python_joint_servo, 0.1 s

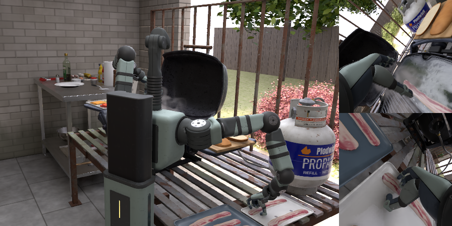R joints 107 40 -37 99 -61 -17 -106, 305 -394 3, 0 0 -100, 38 93 0, 32, tips 13 9 91, 13 70 91, 5 37 62, -8 34 55. L joints 166 3 -51 103 -75 -31 -28, 443 300 442, 14 -11 -98, -75 64 -18, 81, tips 13 10 103, 18 -89 104, 3 -89 105, -11 -90 102. Torso joints 584. Base. Camera -998 -788 772, 81 54 -24, 56 -83 2
right.servo_j([1.863, 0.698, -0.644, 1.733, -1.060, -0.299, -1.858])
right.gripper.move(0.032)
right.move_thumb(0.013, 0.009, 0.091)
right.move_index(0.013, 0.070, 0.091)
right.move_middle(0.005, 0.037, 0.062)
right.move_ring(-0.008, 0.034, 0.055)
left.servo_j([2.902, 0.051, -0.888, 1.789, -1.312, -0.534, -0.494])
left.gripper.move(0.081)
left.move_thumb(0.013, 0.010, 0.103)
left.move_index(0.018, -0.089, 0.104)
left.move_middle(0.003, -0.089, 0.105)
left.move_ring(-0.011, -0.090, 0.102)
torso.move(0.584)
base.move(0.000, 0.000, 0.000)

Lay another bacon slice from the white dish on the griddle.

right.servo_j([1.859, 0.703, -0.630, 1.701, -1.055, -0.313, -1.833])
